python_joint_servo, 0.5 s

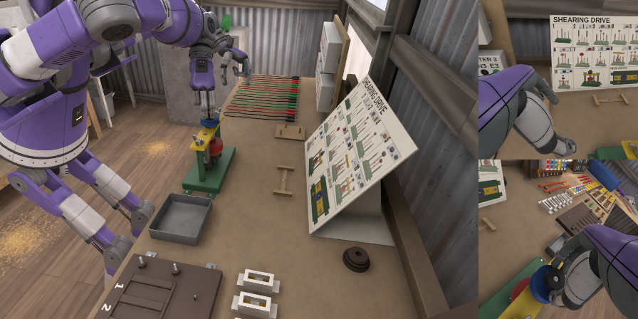R joints 147 1 -112 89 -75 105 -27, 474 2 195, -1 0 -100, 26 -97 0, 31, tips 9 24 123, 24 71 125, 6 68 124, -10 40 60. L joints 142 78 -108 123 78 -45 74, 511 207 211, 10 -56 -82, -98 -17 0, 41, tips 15 -8 124, 15 -85 125, 7 -44 74, -10 -40 66. Torso joints 403. Base. Camera 694 -680 529, -16 80 -58, 98 19 0
right.servo_j([2.569, 0.010, -1.947, 1.550, -1.315, 1.836, -0.471])
right.gripper.move(0.031)
right.move_thumb(0.009, 0.024, 0.123)
right.move_index(0.024, 0.071, 0.125)
right.move_middle(0.006, 0.068, 0.124)
right.move_ring(-0.010, 0.040, 0.060)
left.servo_j([2.471, 1.353, -1.885, 2.142, 1.362, -0.786, 1.295])
left.gripper.move(0.041)
left.move_thumb(0.015, -0.008, 0.124)
left.move_index(0.015, -0.085, 0.125)
left.move_middle(0.007, -0.044, 0.074)
left.move_ring(-0.010, -0.040, 0.066)
torso.move(0.403)
base.move(0.000, 0.000, 0.000)

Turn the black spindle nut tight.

right.servo_j([2.607, 0.290, -1.904, 1.994, -1.749, 1.462, -1.139])
right.gripper.move(0.033)
right.move_thumb(0.012, 0.022, 0.124)
right.move_index(0.024, 0.072, 0.125)
right.move_middle(0.006, 0.071, 0.125)
right.move_ring(-0.010, 0.040, 0.063)
left.servo_j([2.467, 1.351, -1.888, 2.141, 1.358, -0.782, 1.296])
left.move_index(0.015, -0.086, 0.125)
torso.move(0.404)
